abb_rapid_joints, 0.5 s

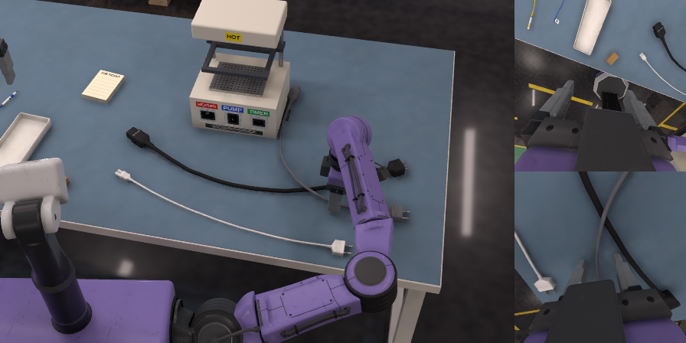R joints 136 77 50 89 -39 -116 -29, 481 -486 23, 2 6 -100, 97 -23 0, 51. L joints 152 5 14 35 94 163 111, 515 245 357, 0 0 -100, 0 -100 0, 94. Torso joints 527. Camera -546 -360 1285, 66 4 -75, 3 -100 -2
T_ROB_R: MoveAbsJ [136.2,76.7,50.1,89.0,-38.6,-115.6,-28.5], vmax, fine, tool0;
T_ROB_R: g_MoveTo 51.0;
T_ROB_L: MoveAbsJ [151.6,4.5,14.1,34.6,94.4,163.3,111.0], vmax, fine, tool0;
T_ROB_L: g_MoveTo 94.0;
Set_torso [527.2];

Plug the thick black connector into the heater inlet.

T_ROB_R: MoveAbsJ [138.6,73.7,50.4,88.6,-34.3,-118.8,-24.6], vmax, fine, tool0;
T_ROB_R: g_MoveTo 53.5;
T_ROB_L: MoveAbsJ [151.6,4.6,14.2,34.7,94.5,163.1,111.2], vmax, fine, tool0;
